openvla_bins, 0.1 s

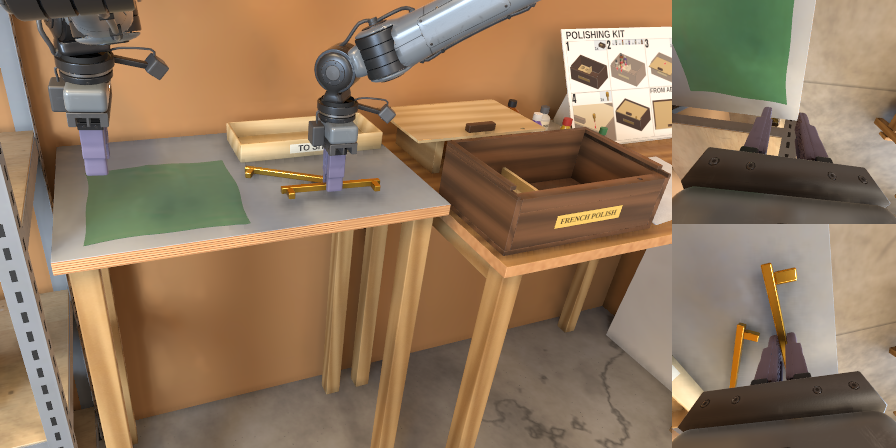R -6 -77 1035, -6 86 51, 30 50 -81, 11. L -337 -93 804, -13 80 58, 25 60 -76, 35. Base. Camera 1354, 6 -86 -51

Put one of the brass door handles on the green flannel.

113 124 127 128 128 128 0 128 128 128 128 128 128 94 128 128 128
